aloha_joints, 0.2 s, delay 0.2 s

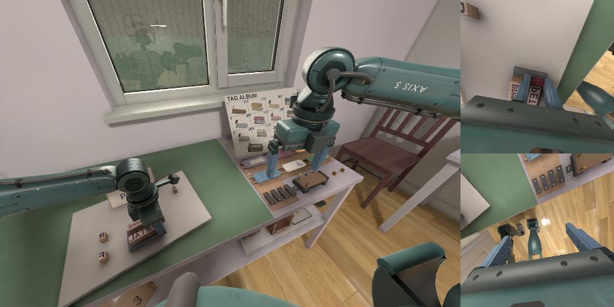R joints 120 61 -98 124 -67 97 -116, 344 -232 252, 0 0 -100, 0 -100 0, 110. L joints 88 39 -102 111 84 -78 4, 409 134 46, 1 0 -100, -93 -36 -1, 27. Torso joints 293. Base. Camera 112 -21 497, 79 -19 -59, -23 -97 0
[1.544, 0.677, -1.788, 1.935, 1.460, -1.358, 0.065, 0.24, 2.101, 1.056, -1.703, 2.158, -1.170, 1.701, -2.031, 1.00, 0.293, 0.000, 0.000, 0.000]

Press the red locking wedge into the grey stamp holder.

[1.509, 0.673, -1.809, 1.918, 1.428, -1.328, 0.061, 0.00, 2.100, 1.049, -1.704, 2.146, -1.169, 1.703, -2.035, 1.00, 0.292, 0.000, 0.000, 0.000]
